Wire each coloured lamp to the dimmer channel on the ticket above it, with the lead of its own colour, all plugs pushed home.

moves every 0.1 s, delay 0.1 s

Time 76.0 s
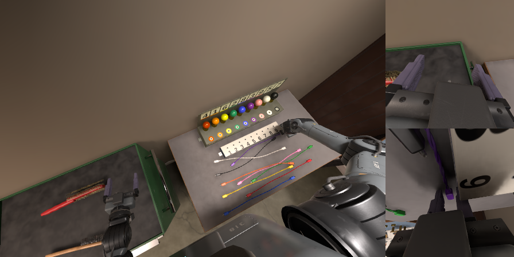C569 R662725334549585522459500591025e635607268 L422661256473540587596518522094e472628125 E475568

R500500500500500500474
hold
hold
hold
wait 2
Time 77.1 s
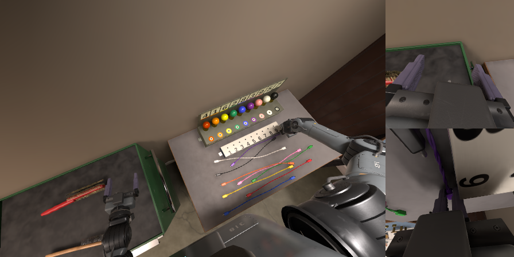C569 R661723333547586521460500592013e636606269 L422661256473540587596518522094e472628125 E475568

R490459493495509513500
R485459490495510515500
R482461490496511515500
R479465490496511515500
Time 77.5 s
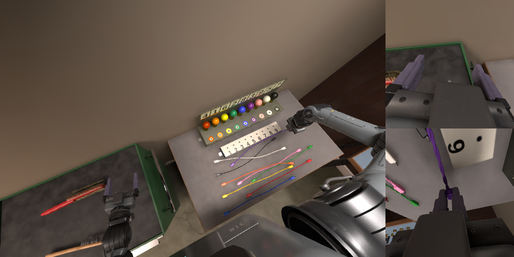C569 R657706331533594510473499596013e642588271 L422662256473540587596518522094e472628125 E475568

R476468491496511516500
R473471491497511516500
R472474492498511516500
R472477493498511516500
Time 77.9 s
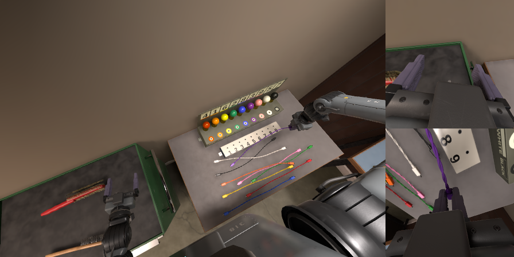C569 R647692327512599502490499599013e640564279 L422662256473540587596518522094e472628125 E475568

R472480495499511516500
R471484500500511516500
R471488503501511516500
R471493506502511516500
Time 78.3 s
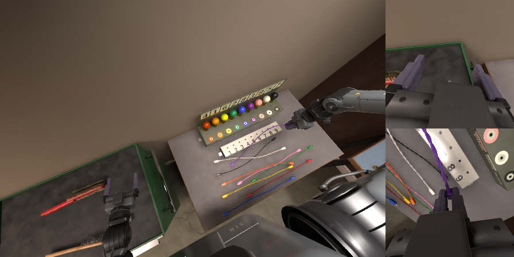C569 R635683325488599501507500600013e638552280 L422662256473540587596518522094e472628125 E475568

R472498509502511515500
R474502511503511515500
R476505514504511515500
R477508515505510515500
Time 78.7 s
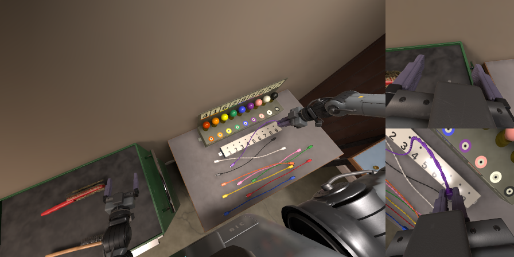C569 R622682329466594508524500597013e640554277 L422661256473540587596518522094e472628125 E475568

R478510516505510515500
R481513516506511514500
R482514517506511514500
R483515516507511513500
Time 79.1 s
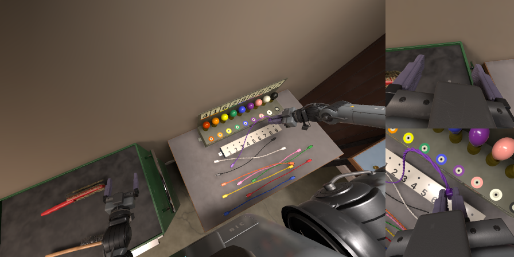C569 R613687336448583522539500592013e643565275 L422661256473540587596518522094e472628125 E475568

R485516516507511513500
R486517515508511513500
R488516513508511512500
R490514511507509510500
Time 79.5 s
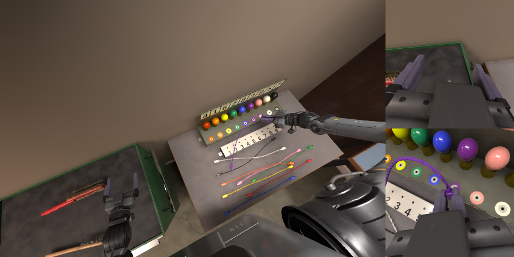C569 R605694343438568539554501584013e642580273 L422662256473540587596518522094e472628125 E475568

R493512509506507508500
R495509506505506506500
R497505504504504504500
R499502502
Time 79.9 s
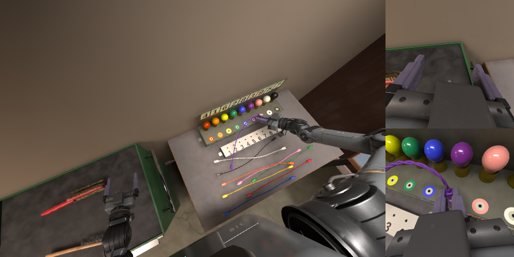C569 R602699347435555552563501578013e640594270 L422661256473540587596518522094e472628125 E475568

hold
hold
hold
hold
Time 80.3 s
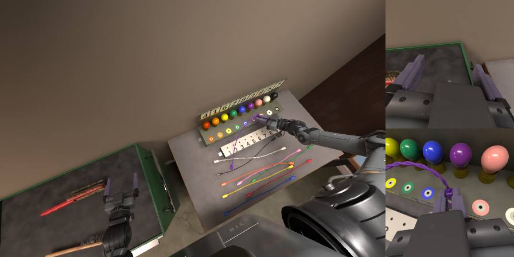C569 R601699347435553554564500577013e640595270 L422662256473540587596518522094e472628125 E475568

R499503500
R498505501500500501500
R499505500
R500504500
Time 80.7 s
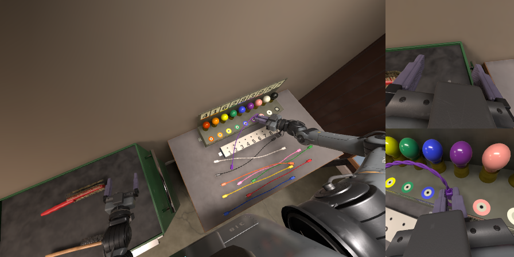C569 R601701347434553554564501577013e639597269 L422662256473540587596518522094e472628125 E475568

R500505500500501499500
R499507499499501499500
R499510496498500498500
R499514494497500497500
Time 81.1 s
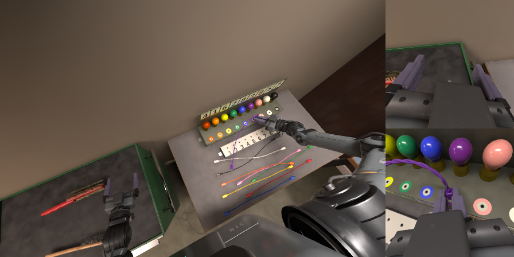C569 R601702348435553555565501576013e639599269 L422662256473540587596518522094e472628125 E475568

R499516493497500497500
R498517492496500497500
R498515491
R499514492
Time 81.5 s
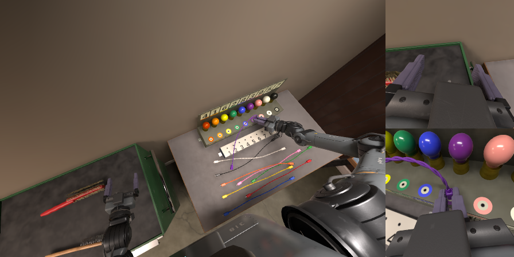C569 R601704347436554555565500576013e638600269 L422662256473540587596518522094e472628125 E475568

R499508495498500499500
R500503498499500501500
R500502499499500501500
R499501499
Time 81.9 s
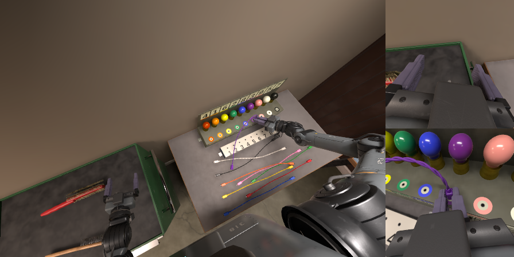C569 R601704347435553555564500576013e638600269 L422662256473540587596518522094e472628125 E475568

hold
hold
R500501499500500500513
hold
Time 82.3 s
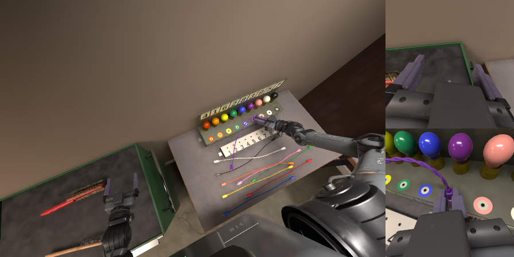C569 R601704347435553555565500576013e638600269 L422661256473540587596518522094e472628125 E475568

hold
hold
hold
hold
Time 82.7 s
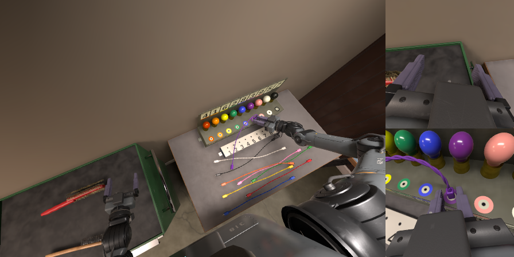C569 R601704347435553555565501576026e638600269 L422661256473540587596518522094e472628125 E475568

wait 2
R508497492498503498500
R516493482495505495500
R524488471493507492500
R526484463491510491500
